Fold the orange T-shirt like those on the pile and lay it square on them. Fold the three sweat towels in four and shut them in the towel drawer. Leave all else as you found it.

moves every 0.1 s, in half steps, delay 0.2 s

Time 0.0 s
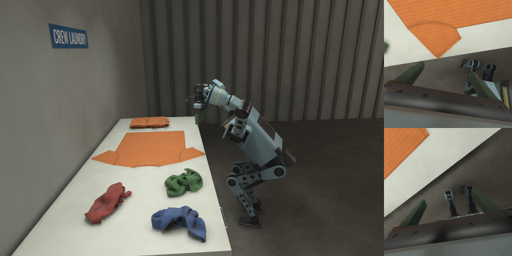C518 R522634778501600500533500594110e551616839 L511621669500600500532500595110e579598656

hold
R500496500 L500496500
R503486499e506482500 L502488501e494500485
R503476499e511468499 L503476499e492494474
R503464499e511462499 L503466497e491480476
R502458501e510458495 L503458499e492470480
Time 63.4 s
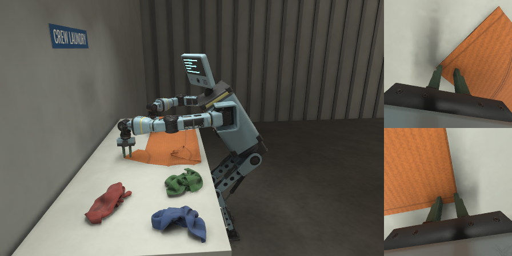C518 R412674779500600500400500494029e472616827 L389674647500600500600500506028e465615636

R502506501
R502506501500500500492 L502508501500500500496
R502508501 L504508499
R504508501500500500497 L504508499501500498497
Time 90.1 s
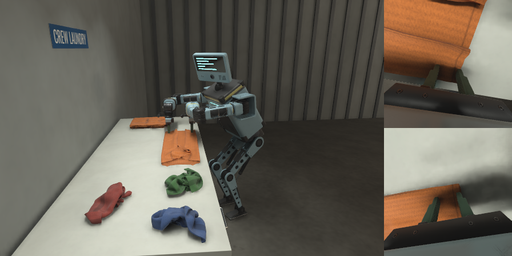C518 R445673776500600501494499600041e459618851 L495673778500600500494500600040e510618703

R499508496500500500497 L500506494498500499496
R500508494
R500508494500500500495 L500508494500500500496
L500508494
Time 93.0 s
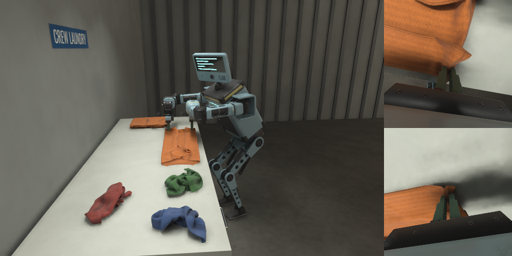C518 R446665769500600500494500600008e458615845 L495664771500600500494500600008e512613696

R499448483 L500450481
R502450482 L500450481
R503452480e500468475 L501450479
R501452477 L501452477
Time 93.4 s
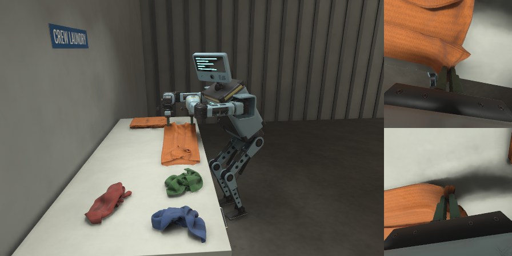C518 R446653766500600500494500600008e457609840 L495653768500600500494500600008e513607693

R500452477 L502454475e510468484
R502454475 L502454475e513456481
R503454473 L501454473e516448478
R501454471 L501454471e520456477
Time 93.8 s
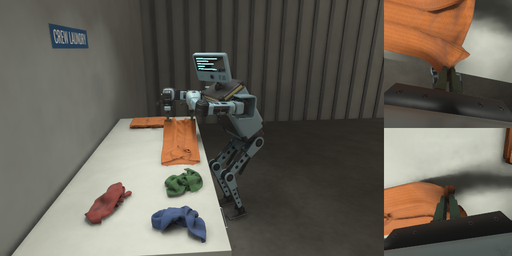C518 R446643761500600500494500600008e458603834 L496642762500600500494500600008e515600689

R502456469e507462467 L501458471
R502474475e510468472 L502470475499500497500
R499476483e508468484 L499476483
R501490492 L501490492
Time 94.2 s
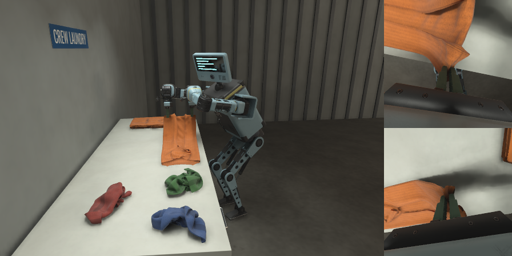C518 R447633754500600500493500600008e459596827 L496633756500600500494500600008e519593684

hold
hold
hold
hold
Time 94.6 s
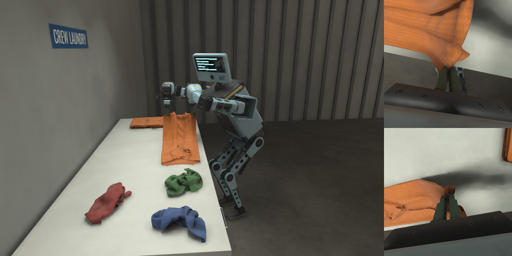C518 R447631752500600500493500600008e460594826 L496631755501600500494500600007e520592683

hold
L500500500
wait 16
B501502500
B502506500
B503509500
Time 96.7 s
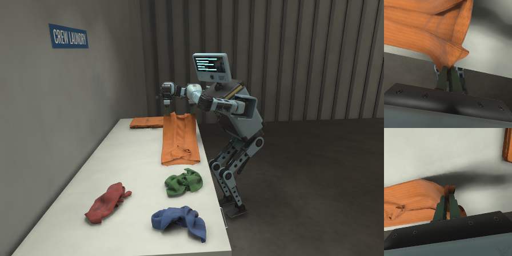C518 R447631752500600500493500600008e460594826 L496631755501600500494500600007e520592683

B504512500
B506516500
B507519500
B508522500
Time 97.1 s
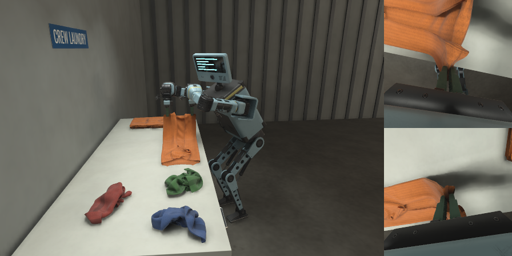C518 R447631748500600500493500600008e460594820 L497631750501600499494501600007e520592678

B509525500
B509527499
B510529499
B511531500
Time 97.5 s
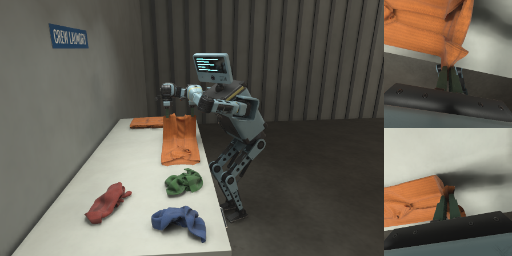C518 R448631737500600500493500600008e461594809 L497631739501600500494501600007e521592666

B512533500
B513535500
B513537500
B513537500
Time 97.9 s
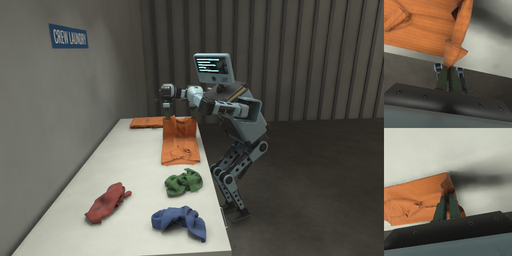C518 R449631722500600500494500600008e462594794 L498631724501600500494501600007e521592651

B513538499
B514538499
B514538500
B513538500
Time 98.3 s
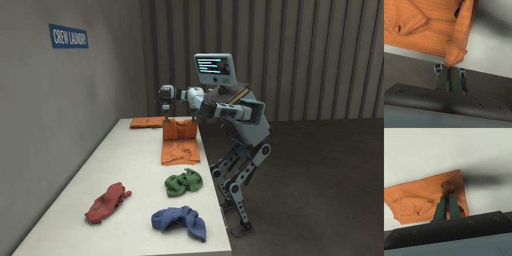C518 R450631705500600500494500600008e463594776 L499631707501600500494501600007e522592633

B513537500
B513536500
B512535500
B512533499
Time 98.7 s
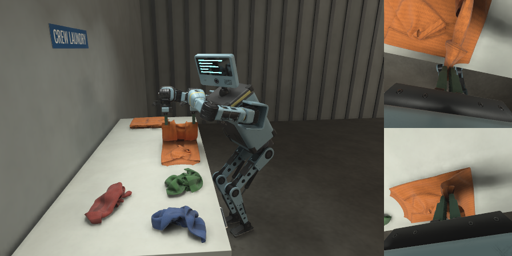C518 R451631687500600500494500600008e464594758 L500631689501600500494500600007e523592615

B511531499
B511529500
B510527500
B509525500
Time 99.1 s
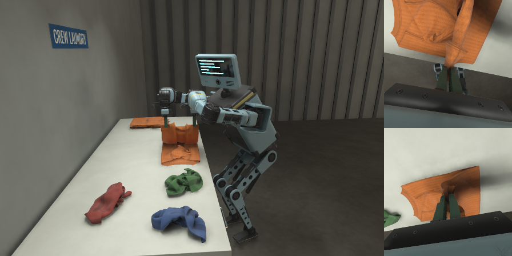C518 R452631672500600500494500600008e465594744 L501631673501600500494500600007e524592601

B507522500
B506518500
B505515500
B505512500
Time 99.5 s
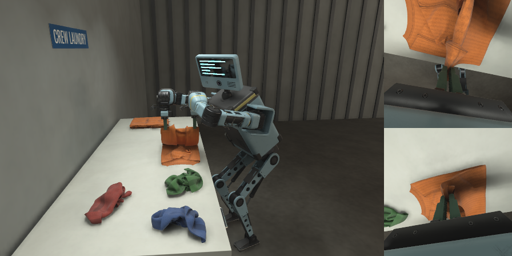C518 R452631660500600500494500600008e466594733 L502631662501600500494500600007e525592590

B503509500
B502505500
hold
hold
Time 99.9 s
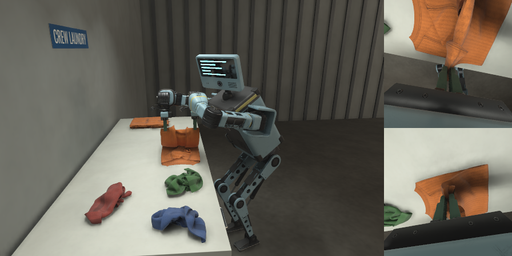C518 R452631655500600500494500600008e466594729 L502631657501600500494500600007e525592586

hold
hold
hold
hold
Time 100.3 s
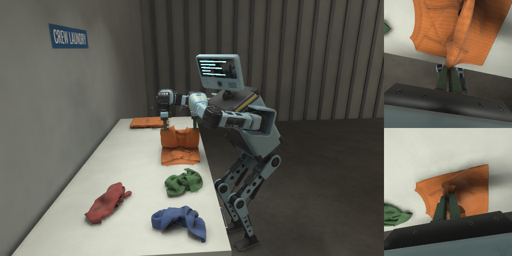C518 R452631655500600500494500600008e466594729 L502631657501600500494500600007e525592586

R499500502 L499500502
R501500504 L501500504 B501501500
R499500508 L499500508 B501503500
R499500510 L499500510 B502505500
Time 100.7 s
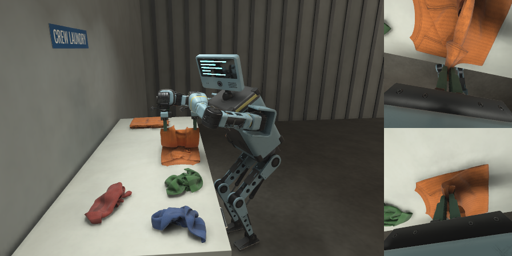C518 R452631656500600500494500600008e466594729 L502631657501600500494500600007e525592586

R500500513 L502500513 B503507500
R501500517 L501500517 B504508500
R499500521 L499500521 B504510500
R500500523 L500500523 B504511500
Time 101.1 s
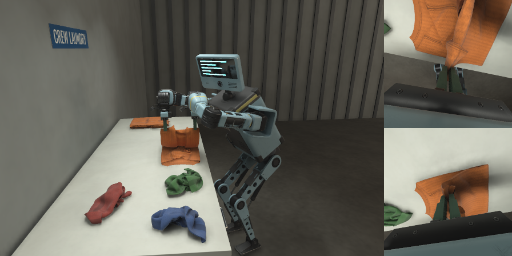C518 R452631656500600500494500600008e465594729 L502631657501600500494500600007e523592586

R502500524 L500500523 B505512500
R501500528 L499500527 B505513500
R499500529 L499500529 B506513500
R498500531 L500500530 B506514500
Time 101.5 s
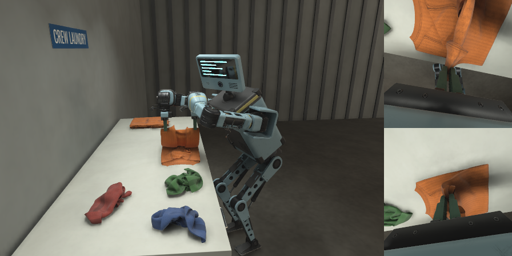C518 R453631655500600500494500600008e465595729 L502631657501600500494500600007e521591585

R500500532 L500500532 B506514500
R500500530 L502500532 B506514500
R500498532 L500500532 B506515501
R500500532 L500500532 B506515501
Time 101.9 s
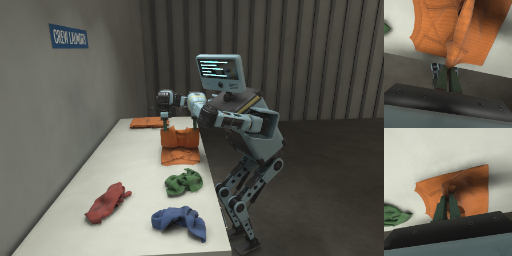C518 R452631656500600500494500600008e465596729 L502631657501600499494501600007e519591584

R500500530 L501500528 B506514500
R500500530e503498528 L501500528 B506513500
R499500527e504496527 L500500530 B505512500
R498498525 L500500525 B505511500
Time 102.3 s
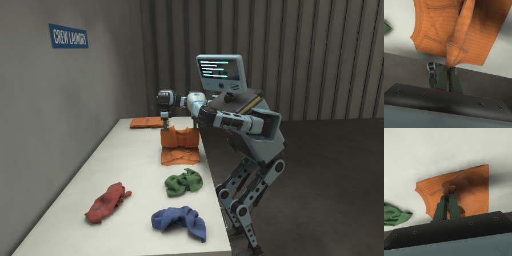C518 R453631655500600500494500600008e465596729 L502631657501600499494501600007e517590583

R499498523 L499500521 B504510500
R500500519 L500500519 B504509500
R501500517 L501500517 B503508500
R500500513 L499500515 B503507500
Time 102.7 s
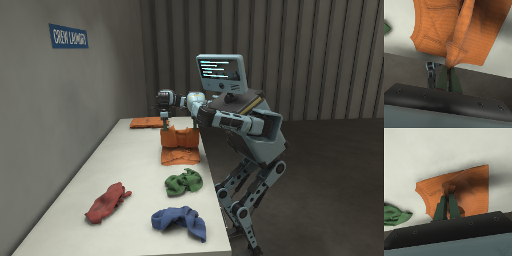C518 R452631655500600500494500600008e466596728 L502631657501600499494501600007e516590583

R501500509 L501500511 B502505500
R500500506
hold
hold
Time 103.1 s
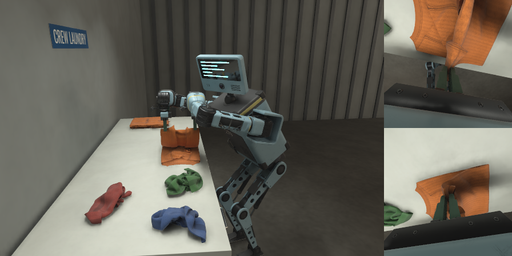C518 R452631655500600500494500600008e466597728 L502631657501600500494500600007e516589583

L499500502
L500500500
R500500500
hold
hold
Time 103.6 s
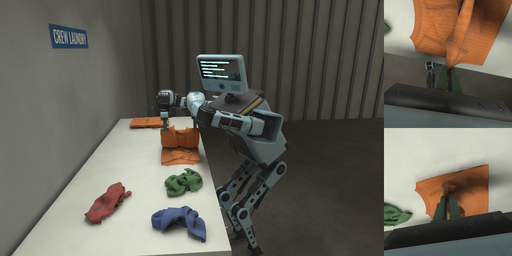C518 R452631655500600500494500600008e466597728 L502631657501600500494500600007e516589583

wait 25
R501506492506500500500 L500506494506500500500
R501514484512500502500e498484470 L501514485513500500500
R502522475518500502500e498474455 L502522475518500502500
R501526473523500501500e500472445 L503528472522500503500
